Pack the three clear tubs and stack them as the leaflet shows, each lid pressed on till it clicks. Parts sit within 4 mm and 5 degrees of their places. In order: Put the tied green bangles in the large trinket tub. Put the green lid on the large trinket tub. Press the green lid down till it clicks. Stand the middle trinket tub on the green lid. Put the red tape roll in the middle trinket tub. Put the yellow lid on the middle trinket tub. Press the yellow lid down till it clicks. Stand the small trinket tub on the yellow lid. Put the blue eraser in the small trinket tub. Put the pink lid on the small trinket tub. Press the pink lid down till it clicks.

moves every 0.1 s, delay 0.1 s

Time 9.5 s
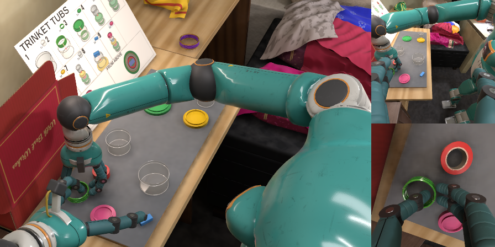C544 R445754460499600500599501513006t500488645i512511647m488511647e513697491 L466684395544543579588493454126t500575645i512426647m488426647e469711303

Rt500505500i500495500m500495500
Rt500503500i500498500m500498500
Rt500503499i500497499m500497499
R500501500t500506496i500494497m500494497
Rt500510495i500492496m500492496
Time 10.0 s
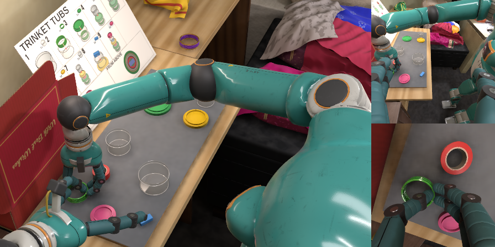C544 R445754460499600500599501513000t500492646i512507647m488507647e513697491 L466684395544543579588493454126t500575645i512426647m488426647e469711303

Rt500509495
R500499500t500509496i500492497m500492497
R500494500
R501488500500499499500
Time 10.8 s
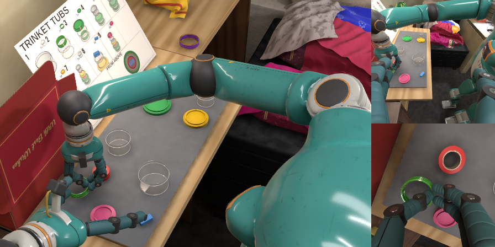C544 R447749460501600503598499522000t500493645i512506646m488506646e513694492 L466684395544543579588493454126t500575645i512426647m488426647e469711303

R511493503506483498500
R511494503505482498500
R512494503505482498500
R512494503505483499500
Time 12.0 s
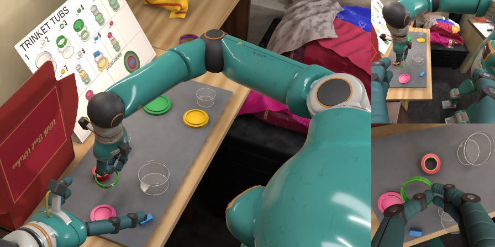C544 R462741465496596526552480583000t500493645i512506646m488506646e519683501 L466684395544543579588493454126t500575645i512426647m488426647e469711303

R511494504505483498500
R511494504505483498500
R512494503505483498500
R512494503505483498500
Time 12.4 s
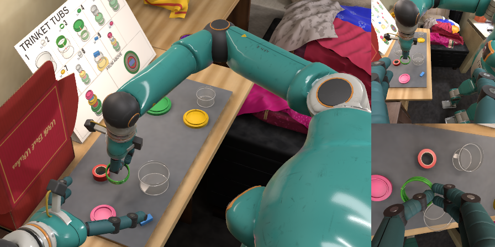C544 R467738467491594532528472592000t500493645i512506646m488506646e522680504 L466684395544543579588493454126t500575645i512426647m488426647e469711303

R512493504505483499500
R512493504505482499500
R512494503505482498500
R511495503505483498500
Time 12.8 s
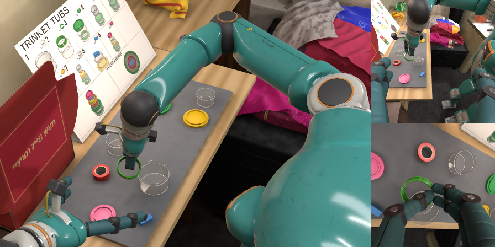C544 R472735468484592535502465593000t500493645i512506646m488506646e526676508 L466684395544543579588493454126t500575645i512426647m488426647e469711303

R511495504505483498500
R512495504505483498500
R512497504505483499500
R512498504506483499500
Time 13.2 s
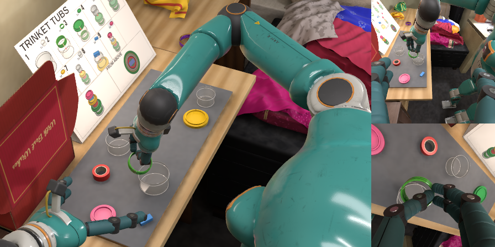C544 R477732470477590537477458588000t500493645i512506646m488506646e531673511 L466684395544543579588493454126t500575645i512426647m488426647e469711303

R512500504506483498500
R511501503505483498500
R511503503505483498500
R512504504505483498500
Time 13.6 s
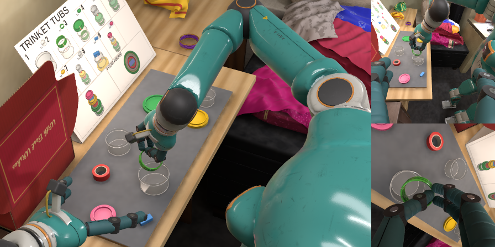C544 R482732471469587537454452575000t500493645i512506646m488506646e536671514 L466684395544543579588493454126t500575645i512426647m488426647e469711303

R510504504504485499500
R508504503503488499500
R505503502502493499500
hold
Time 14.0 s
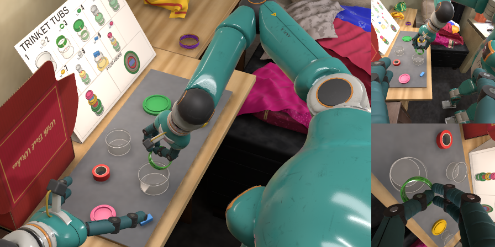C544 R486734473463586535438449559000t500493645i512506646m488506646e543670517 L466684395544543579588493454126t500575645i512426647m488426647e469711303

hold
R496500495
R492501490
R490502489
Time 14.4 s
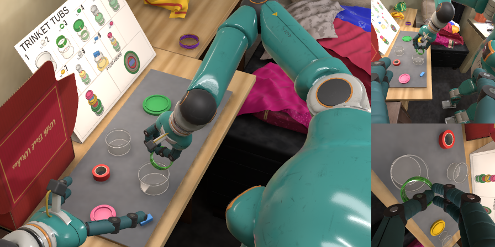C544 R486734472462586535437449558000t500493645i512506646m488506646e542670517 L466684395544543579588493454126t500575645i512426647m488426647e469711303

R491502490
R495505494e491502495
R498509498e496502498
R499511500
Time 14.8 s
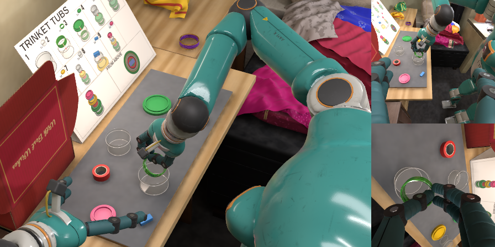C544 R482735468462586535437449558000t500493645i512506646m488506646e537672514 L466684395544543579588493454126t500575645i512426647m488426647e469711303

R500513500
R500513500
R500514500
R500513500
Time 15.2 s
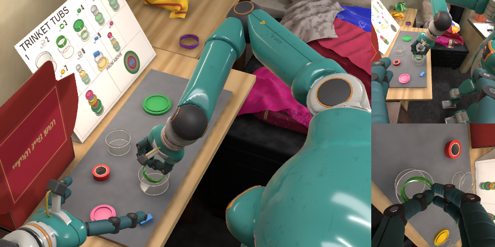C544 R482741468462586535437449558000t500493645i512506646m488506646e536675514 L466684395544543579588493454126t500575645i512426647m488426647e469711303

R500512500
R500509500
R500507500t500507497i500495498m500495498
Rt500502499i500498499m500498499
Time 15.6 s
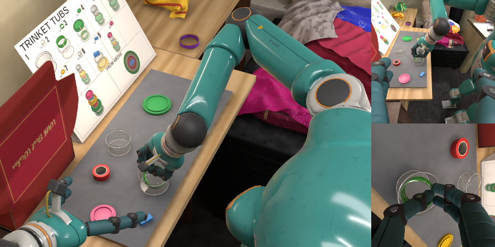C544 R482746468462586535437449558000t500493645i512506646m488506646e536678514 L466684395544543579588493454126t500575645i512426647m488426647e469711303

Rt500499500i500501500m500501500
R500499500t500498500i500502500m500502500
Rt500497500i500503500m500503500
Rt500497500i500504500m500504500
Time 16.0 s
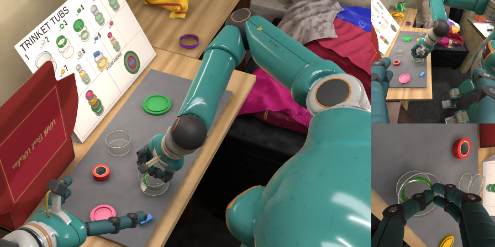C544 R482747468462586535437449558000t500491645i512507647m488507647e536679514 L466684395544543579588493454126t500575645i512426647m488426647e469711303

Ri500503500m500503500
hold
Ri500501500m500501500
Ri500501500m500501500
R500499500
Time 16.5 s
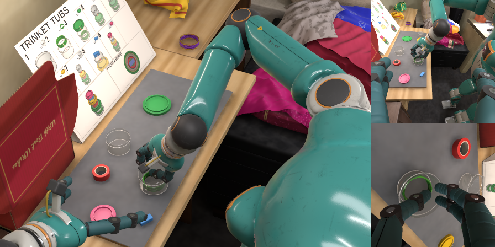C544 R482747468462586535437449558005t500488645i512511646m488511646e536679514 L466684395544543579588493454126t500575645i512426647m488426647e469711303

hold
R500499500
Rt500499500
hold
Rt500499500
Ri500501500
R500499500
R501495500m500501500
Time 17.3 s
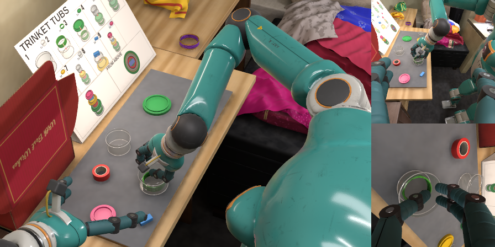C544 R482746468462586535437449558007t500487645i512511646m488511647e536679514 L466684395544543579588493454126t500575645i512426647m488426647e469711303

R501490500
R502489501497501500500
R503490501493502499500
R504492501489504499500
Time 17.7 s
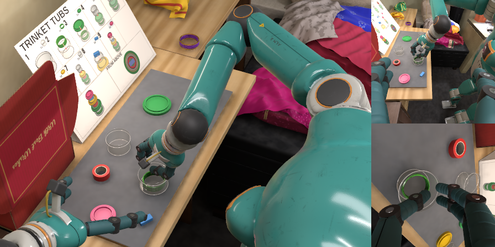C544 R483743468462586533437450559008t500487645i512512646m488512647e537676514 L466684395544543579588493454126t500575645i512426647m488426647e469711303

R504494501486505498500
R505495502484505498500
R505495502484505498500
R505496502484504498500
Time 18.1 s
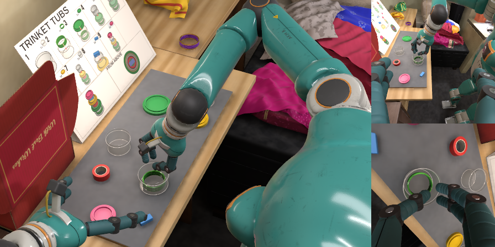C544 R485740469466592518440464572008t500487645i512512647m488512647e546672518 L466684395544543579588493454126t500575645i512426647m488426647e469711303

R505496502484504498500
R505496502484505498500
R505496502485505498500
R504497501486504498500
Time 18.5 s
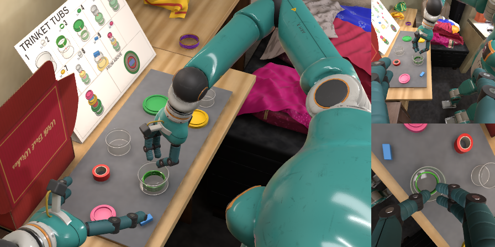C544 R487738469470595498445485582008t500487645i512512647m488512647e557668521 L466684395544543579588493454126t500575645i512426647m488426647e469711303

R504498501488504498500
R502499501493502499500
hold
hold
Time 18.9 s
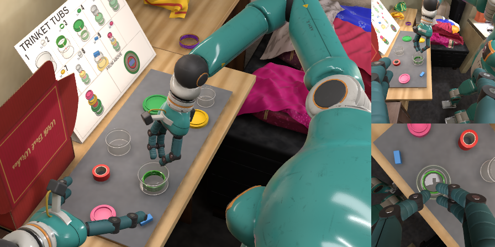C544 R489737469472595484450500586008t500487645i512512647m488512647e564666522 L466684395544543579588493454126t500575645i512426647m488426647e469711303

hold
Rt500496501i500503501m500503501
Rt500482506i500518505m500518505
Rt500464506i500539505m500539505
Rt500449501i500548501m500548501
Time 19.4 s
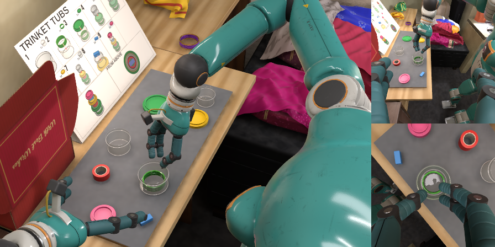C544 R489738469472595484450500586028t500477649i512522650m488522650e564666522 L466684395544543579588493454126t500575645i512426647m488426647e469711303

Rt500454494i500544495m500544495
Rt500472493i500528494m500528494
Rt500488496
hold
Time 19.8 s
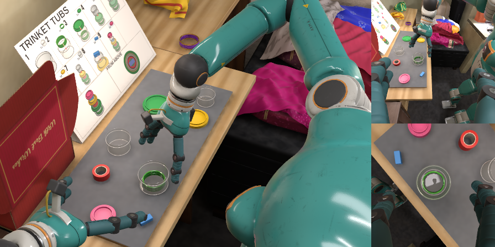C544 R489738469472595484450500586126t500427646i512571648m488571648e564666522 L466684395544543579588493454126t500575645i512426647m488426647e469711303

hold
R501500505500502500500t500505500i500495500m500495500
R501501512500504501500t500512500i500488500m500488500
R500502520500507501500i500488500m500489500
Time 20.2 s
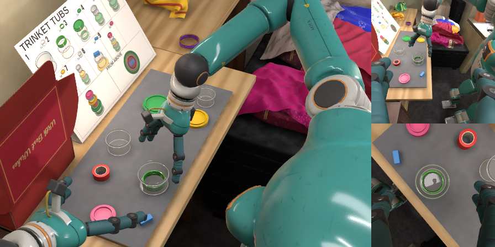C544 R489738471471594484451500587125t500428646i512570647m488570647e564666522 L466684395544543579588493454126t500575645i512426647m488426647e469711303

R500503525500509502500t500510499i500489499m500490499
R501503527500509502500t500507499i500489499m500489499
R501503527500509502500t500506500i500489500m500489500
R501503527500509502500t500506500i500487500m500488500
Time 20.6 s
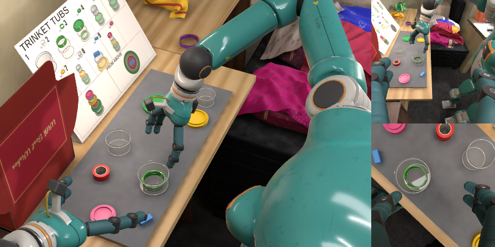C544 R489739482467594488463499593097t500441645i512555646m488555646e571664523 L466684395544543579588493454126t500575645i512426647m488426647e469711303

R501503527499509502500t500507500i500487495m500487496
R500503527499509501500t500508500i500488491m500488492
R500503527500510501500t500508500i500487485m500487485
R501503527500510502500t500509498i500489489m500488488
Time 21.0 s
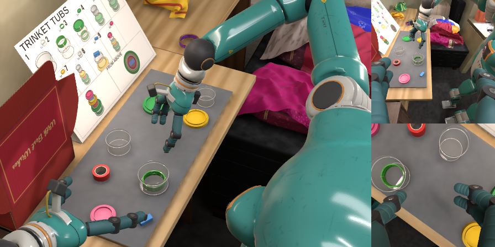C544 R489740494464593492476499597072t500449646i512538640m488539641e576661522 L466684395544543579588493454126t500575645i512426647m488426647e469711303

R501503527500509502500t500509493i500489493m500489492
R500503527500509502500t500509490i500490498m500490497
R500503527500509502500t500512486i500488499m500489499
R501503527500509502500t500511490i500489500m500488500
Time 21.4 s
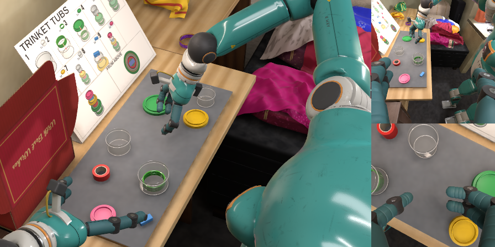C544 R489742506460592497490499600046t500462638i512524631m488525631e580660522 L466684395544543579588493454126t500575645i512426647m488426647e469711303

R501503527500510502500t500509494i500495500m500495500
R500502527500510502500t500507498i500496500m500495500
R500502526500509501500t500506500
R501503527500509501500t500508500
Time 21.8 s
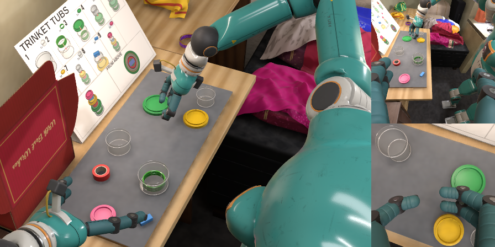C544 R490743518458591503504499600026t500473629i512516631m488517631e582659522 L466684395544543579588493454126t500575645i512426647m488426647e469711303

R501504527500509502500t500507500
R500503527500509502500t500506500
R500503525500509502500t500505500
R500502520499508501500t500501499i500499499m500499499
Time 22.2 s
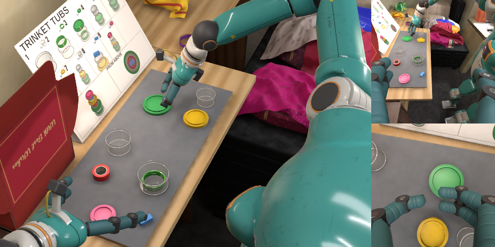C544 R490744528457590508516499599018t500481630i512515631m488515630e583659522 L466684395544543579588493454126t500575645i512426647m488426647e469711303

R500502515500505501500t500502498i500497499m500497499
R500501508t500501500i500500501m500500501
R500500502500501500500i500501501m500501501
hold
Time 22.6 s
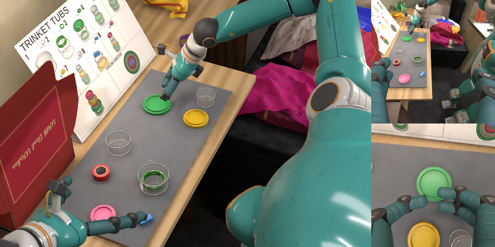C544 R490745535456589511524500597014t500483629i512514631m488514630e583660522 L466684395544543579588493454126t500575645i512426647m488426647e469711303

hold
R498503503499500497500e494502501
R497505506498500492500e486505502
R495508508497500488500
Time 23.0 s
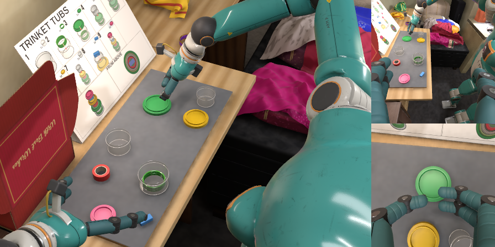C544 R490746536459591510525500597014t500484629i512515631m488515631e582660522 L466684395544543579588493454126t500575645i512426647m488426647e469711303

R494510509497500486500
R493511509496500485500
R493510510496500485500
R493511510496500484500
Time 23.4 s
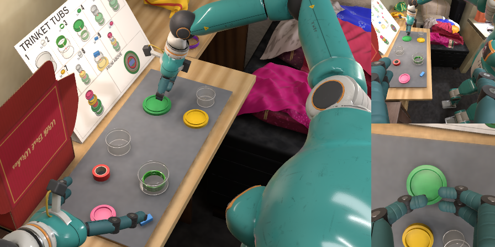C544 R488749539477597506525500597014t500484629i512515631m488515631e571667523 L466684395544543579588493454126t500575645i512426647m488426647e469711303

R494511509496499485500
R495512506497500489500
R497512504499500494500
R499511502
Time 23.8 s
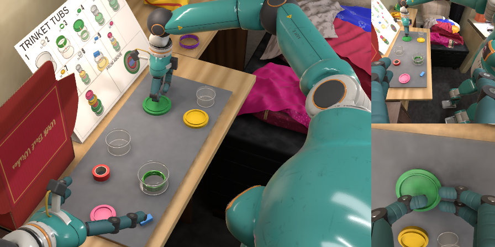C544 R486755543498600500525501597014t500484629i512515631m488515631e556674521 L466684395544543579588493454126t500575645i512426647m488426647e469711303

R500510501501500499500
hold
R500502500
hold
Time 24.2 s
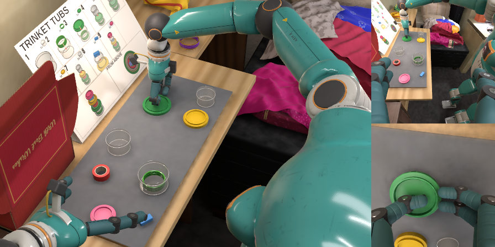C544 R486758543500600500525500597014t500484629i512515631m488515630e553677521 L466684395544543579588493454126t500575645i512426647m488426647e469711303

Rt500504500i500496500m500496500
Rt500505500i500495500m500495500
Ri500495500
Rt500504500i500495500m500495500
Rt500503500i500495500m500495500
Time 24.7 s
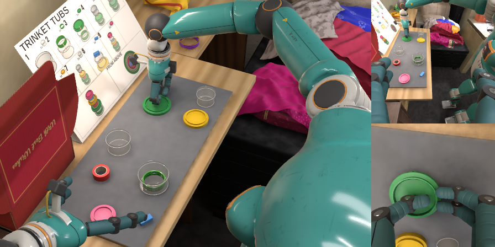C544 R486758544500600501525499597006t500488629i512511631m488511630e553677521 L466684395544543579588493454126t500575645i512426647m488426647e469711303

Rt500503500i500495500
Rt500504500i500496500m500496500
Ri500499500
Rt500499500m500501500
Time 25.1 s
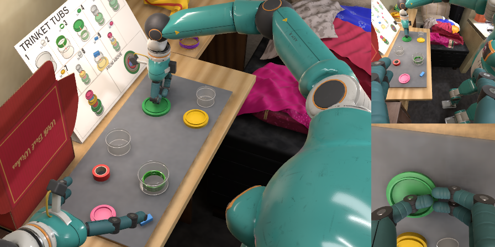C544 R486758543500600501525500597000t500492629i512506630m488506630e553677521 L466684395544543579588493454126t500575645i512426647m488426647e469711303

Rt500501499i500498499m500499499
Rt500502498i500496498m500497498
Rt500503498
Rt500504498i500496498m500496499
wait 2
R500495500t500504497
R500490497
R502486486
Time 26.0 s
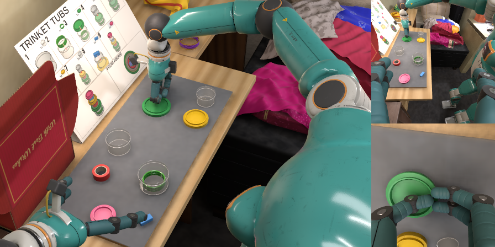C544 R486758543500600500525500597000t500492629i512505630m488505630e553676521 L466684395544543579588493454126t500575645i512426647m488426647e469711303

R504486472
R506486461
R507487455
R507488453
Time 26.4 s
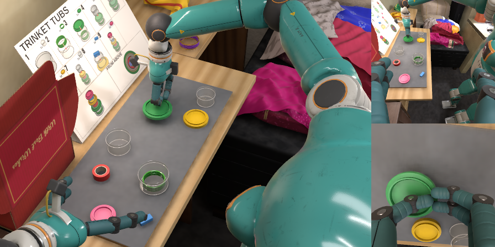C544 R487752532500600501525499597000t500492629i512505630m488505630e558671522 L466684395544543579588493454126t500575645i512426647m488426647e469711303

R507488452
R507488452
R507488452499500499500e498491499
R507489453
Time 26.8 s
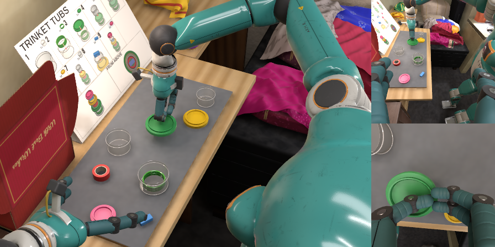C544 R490746511499600501525499597000t500492629i512505630m488505630e562668522 L466684395544543579588493454126t500575645i512426647m488426647e469711303

R507489453
R508491452
R508494452
R506500456
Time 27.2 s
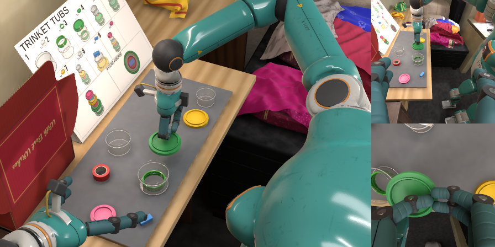C544 R493741490499600500525500597000t500492629i512505630m488505630e559666522 L466684395544543579588493454126t500575645i512426647m488426647e469711303

R505504463
R504505474
R502505485
R501503493
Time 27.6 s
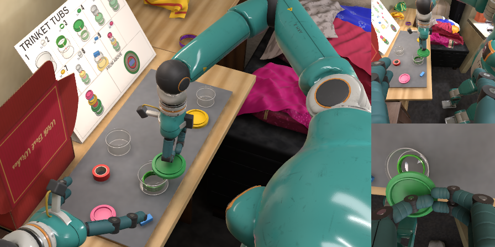C544 R495742474499600500525500597000t500492629i512505630m488505630e553668520 L466684395544543579588493454126t500575645i512426647m488426647e469711303

R500501498
hold
hold
R496501501
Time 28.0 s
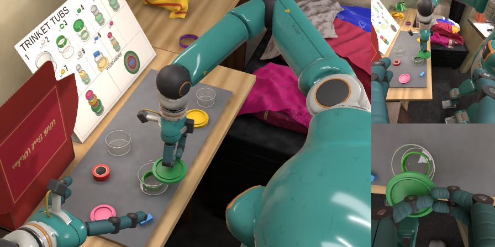C544 R496743472499600500525500597000t500492629i512505630m488505630e552669520 L466684395544543579588493454126t500575645i512426647m488426647e469711303

R490502503
R484502504
R481503505
R483503504
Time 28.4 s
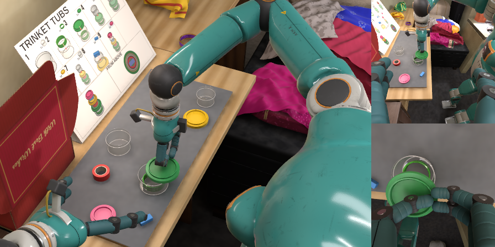C544 R491744474500600500525500597000t500492629i512505630m488505630e549670519 L466684395544543579588493454126t500575645i512426647m488426647e469711303

R488502503
R494503502
R498506501
R500508500
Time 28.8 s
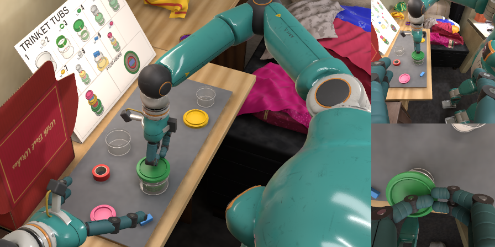C544 R486745475500600500525500597000t500492629i512505630m488505630e546672518 L466684395544543579588493454126t500575645i512426647m488426647e469711303

R500507500t500504498i500497499m500497498
Rt500501499i500499499m500499499
R500501500t500499500i500501500m500501500
Rt500498500i500503500m500502500
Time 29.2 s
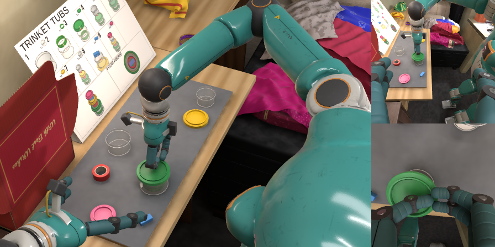C544 R486747475500600500525500597000t500491629i512505630m488505630e545673518 L466684395544543579588493454126t500575645i512426647m488426647e469711303

Rt500496500i500504500m500504500
Ri500506500m500506500
hold
hold
